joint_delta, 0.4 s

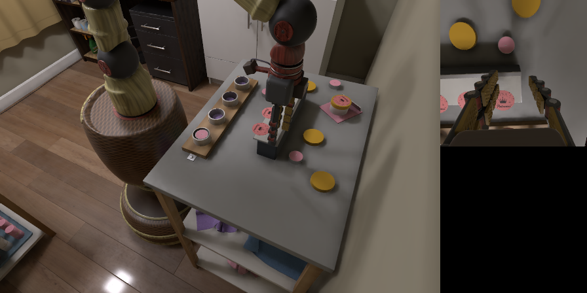R joints 27 7 25 87 0 61 -4, 537 -254 106, -1 -1 -100, -38 -93 1, 53. Torso joints 32. Base. Camera 476 -729 601, -12 64 -76, 99 10 -7

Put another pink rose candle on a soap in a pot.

R487578476413502526512500 B500500500
